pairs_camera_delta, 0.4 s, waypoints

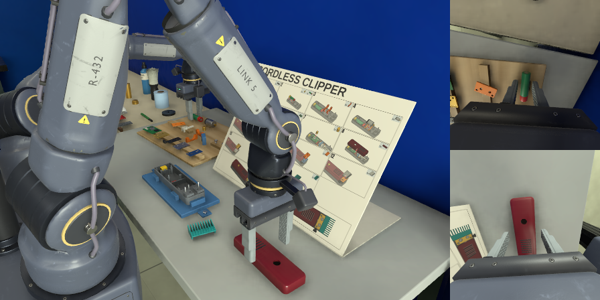R 75 167 628, 3 90 44, -83 27 -49, 68. L -107 -125 1270, 3 90 44, 76 -31 58, 30. Base. Camera 469, -3 -90 -44

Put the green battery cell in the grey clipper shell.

L: position x=+0 y=+0 z=+0 rotation rx=+0.0 ry=+0.0 rz=-0.1 grip=-20 | base forward=+0 left=+0 turn_left=+0.0
